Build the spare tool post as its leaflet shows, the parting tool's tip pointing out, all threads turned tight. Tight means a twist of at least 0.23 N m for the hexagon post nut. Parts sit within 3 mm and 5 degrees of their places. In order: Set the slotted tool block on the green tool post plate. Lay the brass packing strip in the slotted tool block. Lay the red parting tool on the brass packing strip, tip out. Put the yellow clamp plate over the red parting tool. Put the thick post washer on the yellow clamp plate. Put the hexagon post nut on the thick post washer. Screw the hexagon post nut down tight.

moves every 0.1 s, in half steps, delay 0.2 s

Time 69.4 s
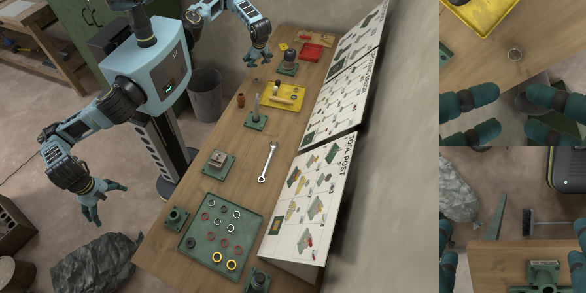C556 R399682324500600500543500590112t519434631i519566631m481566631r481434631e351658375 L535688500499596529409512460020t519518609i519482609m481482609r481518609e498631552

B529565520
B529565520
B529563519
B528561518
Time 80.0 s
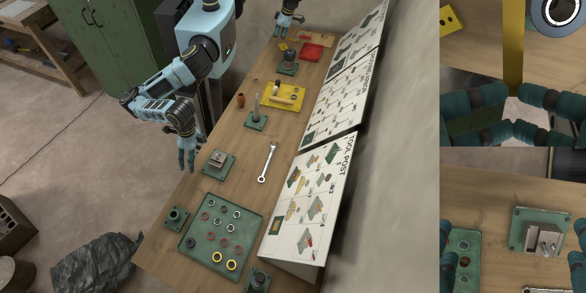C556 R455682360500600500533500594112t519434631i519566631m481566631r481434631e401658405 L555680529482597515474510404006t519511609i519489609m481494608r481507608e539636591

B471439482
B470437481
B469436481
B469436481
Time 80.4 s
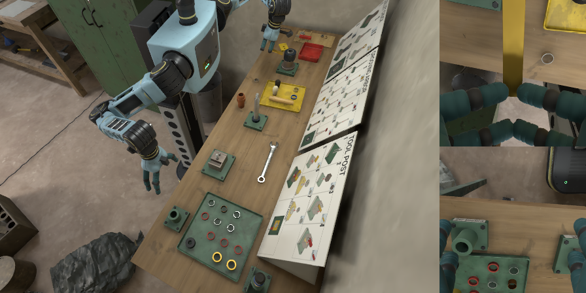C556 R427682341500600500538500592112t519434631i519566631m481566631r481434631e376658388 L537680503483597516469511406006t519511609i519489609m481494608r481507608e524636567

B469437481
B470438481
B471440481
B473443482
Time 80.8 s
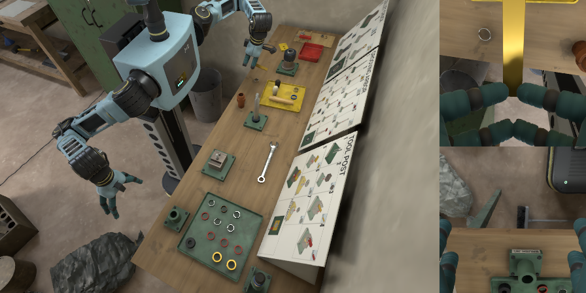C556 R393682319500600500544500590112t519434631i519566631m481566631r481434631e349658372 L513680474485597518463511408006t519511609i519489609m481494608r481507608e507636542

B474447484
B476451486
B479456487
B482462488
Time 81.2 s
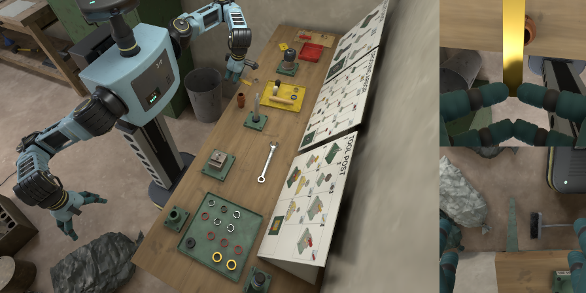C556 R367682305500600500548500588112t519434631i519566631m481566631r481434631e325658360 L494680454486597518458511410006t519511609i519489609m481494608r481507608e491636521

B485469490
B488475493
B492482495
B495489497
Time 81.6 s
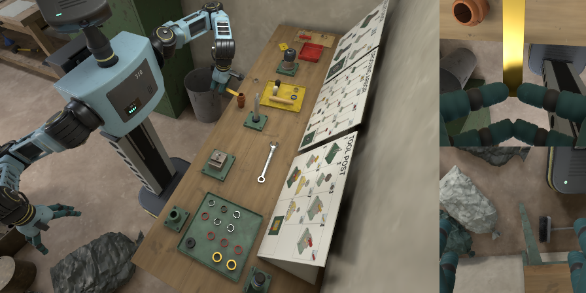C556 R353682298500600500550500586112t519434631i519566631m481566631r481434631e310658353 L484680444486597519456511411006t519511609i519489609m481494608r481507608e481636509

hold
hold
L503500501
L498496489
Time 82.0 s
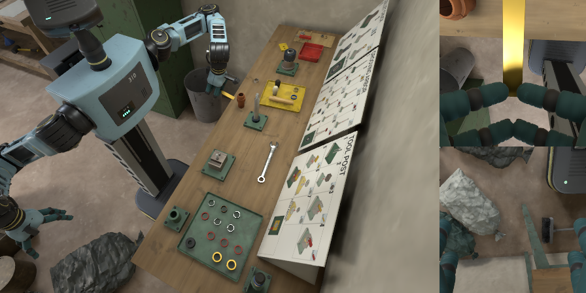C556 R350682297500600500551500586112t519434631i519566631m481566631r481434631e307658352 L482680442486597519456511411006t519511609i519489609m481494608r481507608e478636507

L491492472499500498500
L487486454498500497500
L483482434497500495500
L480474411496500493500e564516411
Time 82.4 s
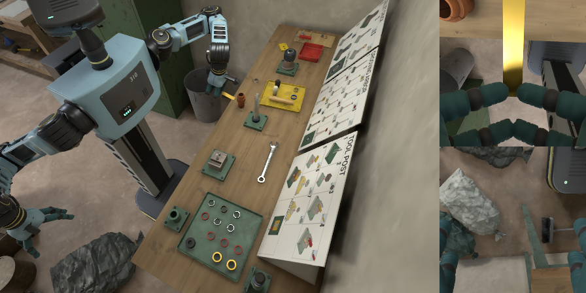C556 R350682297500600500551500586112t519434631i519566631m481566631r481434631e307658352 L481679439487597518456511411006t519511609i519489609m481494608r481507608e482638504

L476468389496502493500e572494384
L470464374495502492500e571466370
L467462369495502492500i500506496m500503498r500497498e561444362
L466462364493500490500t500496497i500507495m500504497r500496497e545424363
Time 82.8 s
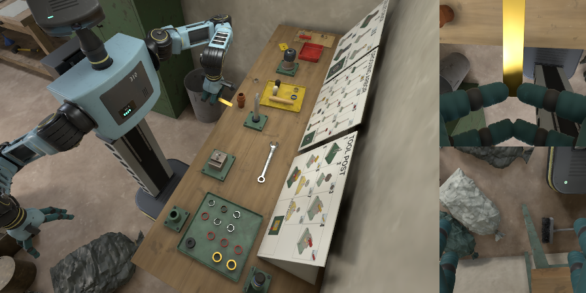C556 R351682297500600500551500586112t519434631i519566631m481566631r481434631e307658352 L477674420491598516455510411006t519511609i519489609m481494608r481507608e493638487

L466464364493500490500t500495497i500508495m500505496r500495496e530416366
L466474364492500491500t500495496i500509493m500506495r500494495e514428364
L467488366492500491500t500494496i500510493m500507495r500493495
L469520372492500491500m500507495
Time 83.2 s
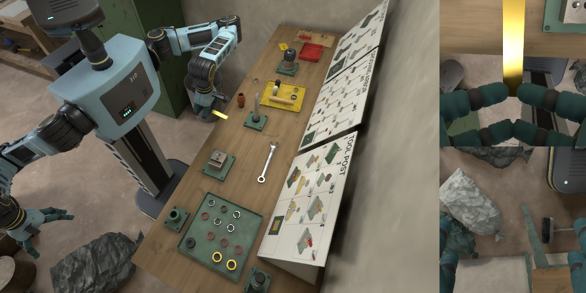C556 R351682297500600500551500586112t519434631i519566631m481566631r481434631e307658352 L472669397496599514455511411006t519511608i519489610m481495607r481506607e499626464

L471552383492500491500i500510492
L476588408492502491500
L483614437489502490500
L490628466489502490500
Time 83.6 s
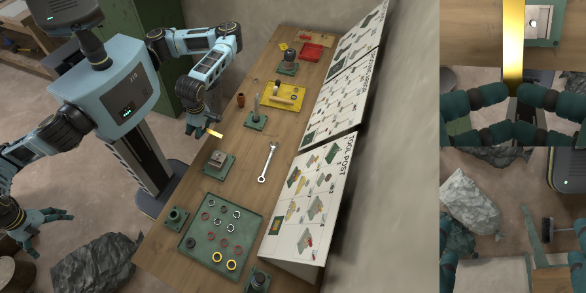C556 R350682297500600500551500586112t519434631i519566631m481566631r481434631e307658352 L468678379501599512456511411006t519511608i519489610m481495607r481506607e497626444

L496630486490502492500
L496616498493500493500
L497596502494500494500
L497562502
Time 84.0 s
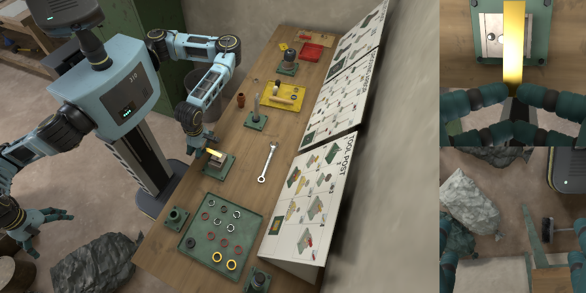C556 R351682297500600500551500586112t519434631i519566631m481566631r481434631e307658352 L467696375505600508456510411006t519510608i519489610m481495607r481506607e497634440

L499532503
hold
L501504504t500496497i500508494m500504497r500496497
L501500504497500499500t500498499i500505496m500502499r500498499
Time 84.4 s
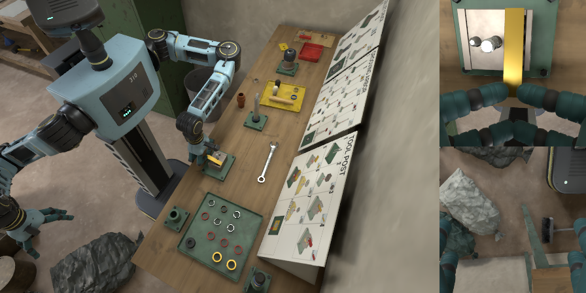C556 R350682297500600500551500586112t519434631i519566631m481566631r481434631e307658352 L467703375507600507456509411006t519511608i519489610m481495607r481506607e496638440

L499500503
hold
Lt500497498
L495504503497500495500
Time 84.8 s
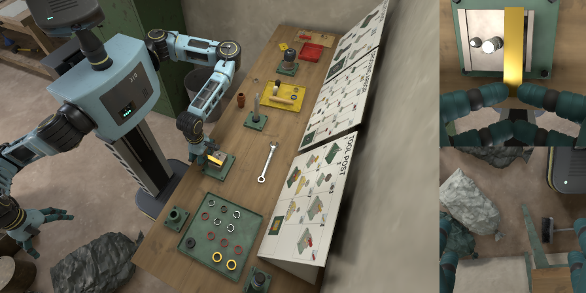C556 R350682297500600500551500586112t519434631i519566631m481566631r481434631e307658352 L467704375507600506456508411006t519511609i519489609m481494608r481507608e496638440

L492510505493502486500
L487516506489502479500
L486518507486500475500
L484518505486500478500
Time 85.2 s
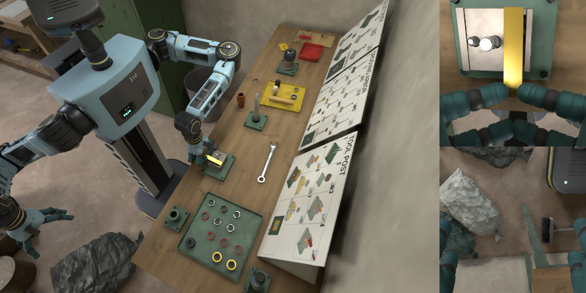C556 R351682297500600500551500586112t519434631i519566631m481566631r481434631e307658352 L466705375513599503456508411006t519511609i519489609m481494608r481507608e496638439

L487516506490500485500
L491514504493500490500
L495512503
L498510504
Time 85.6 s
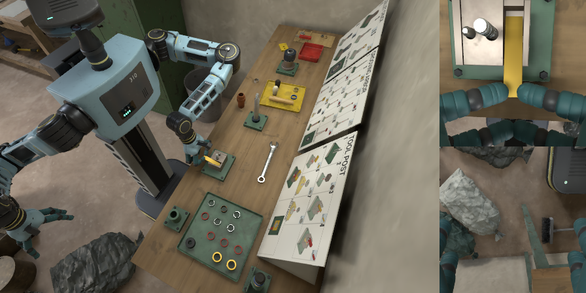C556 R350682297500600500551500586112t519434631i519566631m481566631r481434631e307658352 L464708376523597497457507410006t519511609i519489609m481494608r481507608e496639438

hold
L501504504i500506496m500503497r500497497
L501504504i500505497m500502498r500497498
L501504504
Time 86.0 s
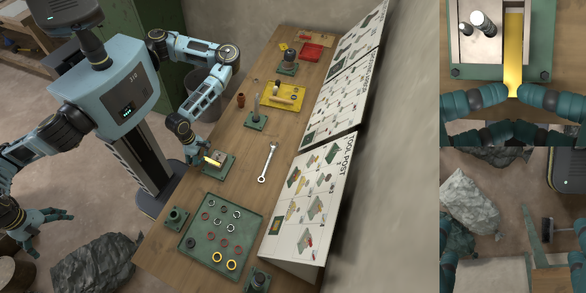C556 R350682297500600500551500586112t519434631i519566631m481566631r481434631e307658352 L464709376524597496457507410006t519511609i519489609m481494608r481507608e496639438

L501506504
L499508503
L499510503
L498512501
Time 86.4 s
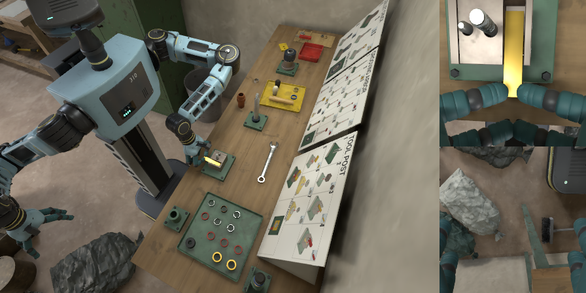C556 R350682297500600500551500586112t519434631i519566631m481566631r481434631e307658352 L464711376524597496457507410006t519511609i519489609m481494608r481507608e496640438

L500514500
L501512502
L503510501
L503506501
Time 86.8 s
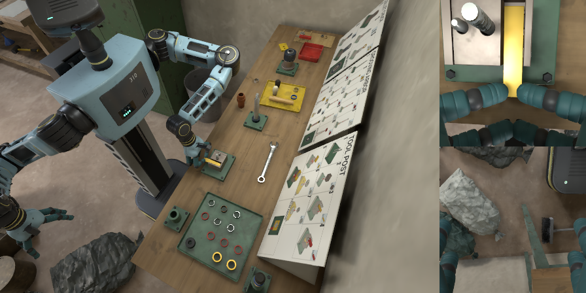C556 R350682297500600500551500586112t519434631i519566631m481566631r481434631e307658352 L464713376524597496457507410006t519511609i519489609m481494608r481507608e495641438

hold
hold
L501500502
hold
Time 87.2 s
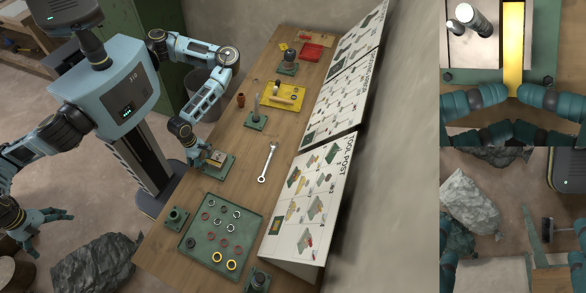C556 R350682297500600500551500586112t519434631i519566631m481566631r481434631e307658352 L465713376524597496457507410006t519511609i519489609m481494608r481507608e495641438

hold
Lt500499499i500503498m500501499r500499499
L499498503501500502500t500499500i500501500m500499500r500499500
Lt500502500i500498500m500498500r500502500
L499496503t500505500i500495500m500496500r500504500
L499480503t500507500i500493500m500491500r500509500
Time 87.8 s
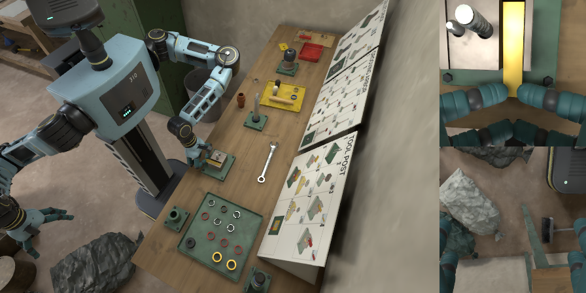C556 R350682297500600500551500586112t519434631i519566631m481566631r481434631e307658352 L465713376523597497457507410006t519511609i519488610m481493608r481507608e495641438

L502462506500502500500t500504501i500496500r500508501
L513446520503504501500t500505501i500495500m500491501r500509501
L526438540505506504500m500494501
L543442565508508505500t500503500
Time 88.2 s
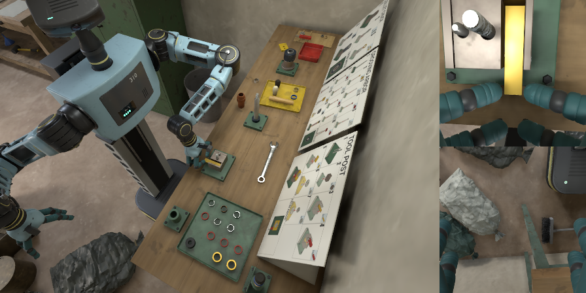C556 R350682297500600500551500586112t519434631i519566631m481566631r481434631e307658352 L465710376523597496456507410018t519517609i519483610m481485608r481515608e496639439

L557448587509510506500r500502500
L566454600509510506500
L569456605510510508500m500499500
L569458605510510508500e490466631
